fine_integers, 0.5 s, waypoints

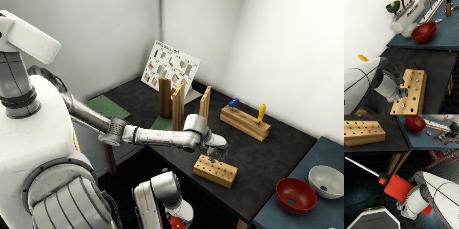R 372 -87 827, -30 25 -92, 76 -52 -39, 0, tips 17 40 129, 24 57 132, 6 49 130, -11 57 130. L 670 48 864, 0 0 -100, -97 25 0, 5, tips 16 -35 134, 17 -66 136, 7 -47 81, -10 -43 72. Base. Camera 96 -550 1736, 40 68 -61, 87 -50 0
37239,-8651,82719,-24515,-12746,2176,0,1728,4001,12909,2387,5694,13164,625,4918,13028,-1124,5704,13012,67005,4831,86383,19208,-24829,-66,548,1599,-3499,13412,1706,-6595,13574,689,-4739,8054,-1037,-4337,7178,0,0,0

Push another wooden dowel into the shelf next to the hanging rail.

37250,-8635,82800,-24650,-12647,2153,0,1220,6171,12141,2220,4332,12656,605,4929,12988,-1122,5503,12951,66501,2917,84692,19385,-24710,21,550,1613,-3486,13414,1688,-6459,13462,685,-4684,8039,-1035,-4337,7187,1,-15,-7
